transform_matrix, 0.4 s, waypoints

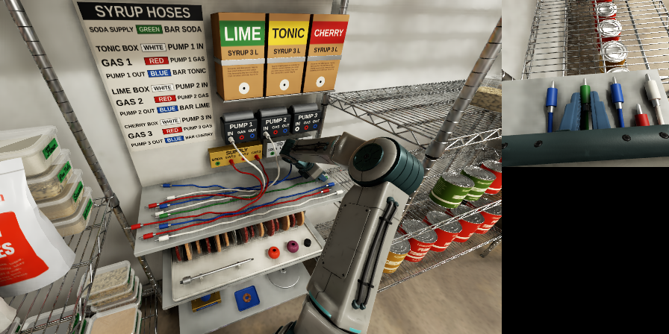R 522 -424 16, -3 -72 -70, -100 6 -1, 13. Base. Head -23 34. Camera 5 115 531, 76 -33 -56, -39 -92 0
matrix: -0.046 -0.998 -0.033 0.522 -0.696 0.056 -0.716 -0.424 0.716 -0.010 -0.698 0.016; gripper: 0.013
base: 0.000 0.000 0.000
head: -0.405 0.594

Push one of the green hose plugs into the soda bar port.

matrix: -0.015 -1.000 0.001 0.523 -0.703 0.010 -0.712 -0.420 0.712 -0.011 -0.703 0.049; gripper: 0.000
base: 0.000 0.000 0.001
